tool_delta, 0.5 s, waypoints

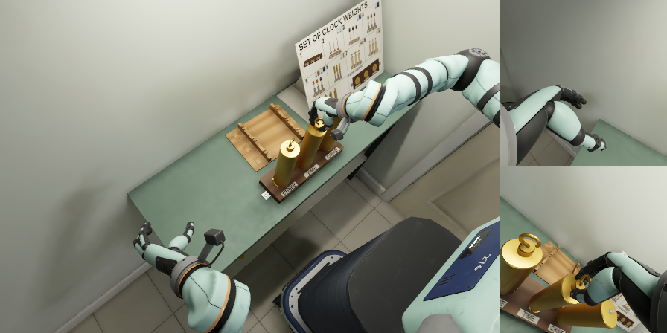R 192 620 443, 0 100 -1, -52 1 85, 16, tips 13 25 105, 20 53 106, 5 53 106. L -143 545 146, -7 64 77, 100 0 9, 66, tips 13 0 105, 20 -79 106, 5 -79 105. Base. Camera 866, 2 89 46, 100 -2 0

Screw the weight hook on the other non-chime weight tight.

R498500500500499380513t500495500i500508499m500506499 L501502500500500500499t500500500i500500500m500500500 B500500500
